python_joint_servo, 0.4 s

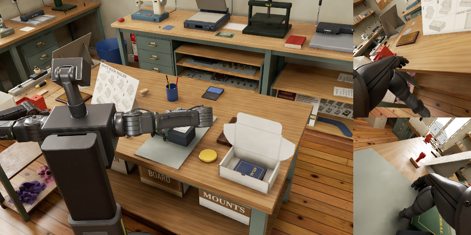R joints 65 79 -97 116 95 -29 -37, 399 -258 25, 2 3 -100, 50 87 4, 67, tips 13 1 105, 17 80 105, 3 81 105, -10 82 102, -23 82 89. L joints 81 93 -96 125 57 -47 60, 437 362 129, 1 -19 -98, -98 -20 2, 81, tips 13 25 95, 17 -103 96, 3 -104 96, -11 -105 93, -24 -100 76. Torso joints 775. Base. Camera -990 -468 1155, 81 6 -58, 2 -100 -7
right.servo_j([1.139, 1.379, -1.701, 2.022, 1.665, -0.499, -0.640])
right.gripper.move(0.067)
right.move_thumb(0.013, 0.001, 0.105)
right.move_index(0.017, 0.080, 0.105)
right.move_middle(0.003, 0.081, 0.105)
right.move_ring(-0.010, 0.082, 0.102)
right.move_little(-0.023, 0.082, 0.089)
left.servo_j([1.413, 1.625, -1.672, 2.186, 1.000, -0.824, 1.046])
left.gripper.move(0.081)
left.move_thumb(0.013, 0.025, 0.095)
left.move_index(0.017, -0.103, 0.096)
left.move_middle(0.003, -0.104, 0.096)
left.move_ring(-0.011, -0.105, 0.093)
left.move_little(-0.024, -0.100, 0.076)
torso.move(0.775)
base.move(0.000, 0.000, 0.000)

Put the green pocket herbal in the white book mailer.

right.servo_j([1.209, 1.310, -1.721, 1.840, 1.883, -0.558, -0.846])
right.gripper.move(0.072)
right.move_thumb(0.012, -0.003, 0.104)
right.move_index(0.017, 0.082, 0.105)
right.move_middle(0.003, 0.082, 0.105)
right.move_ring(-0.010, 0.081, 0.102)
right.move_little(-0.024, 0.082, 0.089)
left.servo_j([1.415, 1.626, -1.670, 2.187, 1.004, -0.827, 1.044])
left.move_thumb(0.013, 0.026, 0.095)
left.move_index(0.017, -0.104, 0.095)
left.move_middle(0.003, -0.105, 0.095)
left.move_little(-0.025, -0.101, 0.076)
torso.move(0.774)
